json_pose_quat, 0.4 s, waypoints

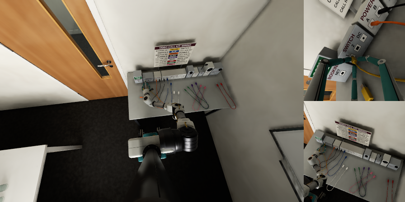R 729 -16 43, 94 0 -34, -34 0 -94, 24, tips 0 -17 199, 16 9 199, -17 10 199. Base. Camera 33 -12 1203, 36 -4 -93, -13 -99 0
{"arm": {"position": [0.729, -0.016, 0.043], "rotation": [0.403, -0.579, 0.580, -0.406], "gripper": 0.024, "thumb": [0.000, -0.017, 0.199], "index": [0.016, 0.009, 0.199], "middle": [-0.017, 0.010, 0.199]}, "base": [0.000, 0.000, 0.000]}

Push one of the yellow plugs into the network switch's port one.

{"arm": {"position": [0.721, -0.016, 0.039], "rotation": [0.433, -0.557, 0.558, -0.436], "gripper": 0.025, "thumb": [0.000, -0.018, 0.199], "index": [0.016, 0.009, 0.200]}}
